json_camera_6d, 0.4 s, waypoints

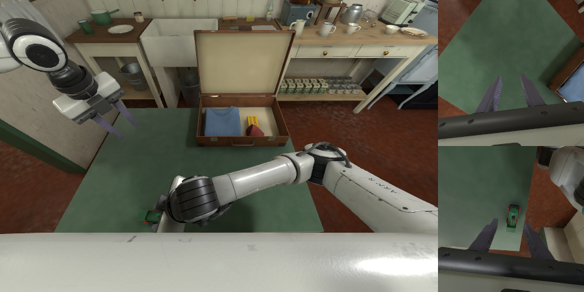R -171 200 435, -52 44 73, -13 81 -57, 63. L -303 -57 478, 0 42 91, 65 -69 32, 45. Base. Head 0 55. Camera 561, 0 -57 -82
{"right": {"position": [-0.171, 0.200, 0.435], "rotation": [0.845, 0.390, 0.366, -0.127, 0.811, -0.571], "gripper": 0.063}, "left": {"position": [-0.303, -0.057, 0.478], "rotation": [-0.761, -0.589, 0.274, 0.649, -0.690, 0.319], "gripper": 0.045}, "base": [0.000, 0.000, 0.000], "head": [0.000, 0.960]}

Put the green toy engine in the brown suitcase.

{"right": {"position": [-0.181, 0.208, 0.439], "rotation": [0.843, 0.383, 0.378, -0.112, 0.812, -0.572], "gripper": 0.063}, "left": {"position": [-0.303, -0.057, 0.479], "rotation": [-0.760, -0.588, 0.274, 0.649, -0.691, 0.318], "gripper": 0.045}, "base": [0.000, 0.000, 0.000], "head": [0.000, 0.959]}
